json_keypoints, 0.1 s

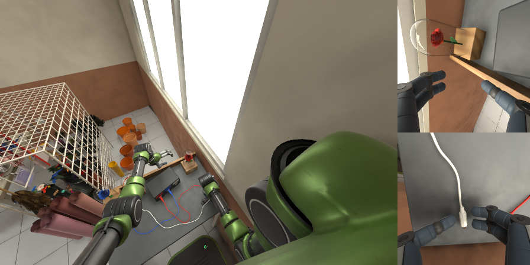R 327 -259 812, 15 -2 -99, 97 20 14, 24, tips 0 -21 129, 12 20 131, -12 20 131. L 663 -114 953, 8 -75 -66, -8 66 -75, 61, tips 0 39 140, 12 -39 141, -12 -39 141. Base. Camera 104 -41 1761, 60 -35 -72, -50 -87 0
{"right": {"points": [308.5, -255.9, 930.4, 305.5, -263.1, 808.7, 347.7, -254.4, 814.9], "thumb": [0.0, -20.9, 129.4], "index": [11.5, 19.8, 130.6], "middle": [-11.5, 19.8, 130.6]}, "left": {"points": [653.6, -24.3, 1032.7, 660.0, -87.2, 922.9, 666.6, -140.5, 984.0], "thumb": [0.0, 39.2, 139.9], "index": [11.5, -39.3, 141.4], "middle": [-11.5, -39.2, 141.4]}, "base": [0.0, 0.0, 0.000]}

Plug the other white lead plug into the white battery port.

{"right": {"points": [310.6, -256.4, 915.7, 305.2, -262.8, 794.0, 347.5, -254.5, 799.5], "thumb": [0.0, -21.1, 129.5], "index": [11.5, 19.6, 130.9], "middle": [-11.5, 19.6, 130.8]}, "left": {"points": [653.6, -24.2, 1032.7, 658.1, -72.1, 905.7, 668.4, -155.4, 1001.0], "thumb": [0.0, 65.7, 145.4], "index": [11.5, -64.2, 146.8], "middle": [-11.5, -64.1, 146.9]}, "base": [0.2, 0.0, 0.000]}
